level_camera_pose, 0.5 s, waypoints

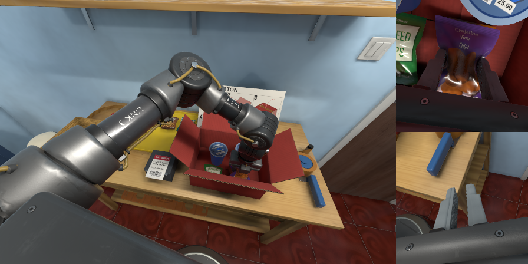R 603 510 100, -22 62 75, 96 0 28, 14. L 179 570 326, 3 99 15, 97 0 -23, 45. Base. Head 20 46. Camera 653, 0 72 70, 100 0 0
R651627275478562575596500528014 L545643332503599515597500477045 B500500500 E500500

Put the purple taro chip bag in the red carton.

L545648332504599515597500477080 B499500500 E499499
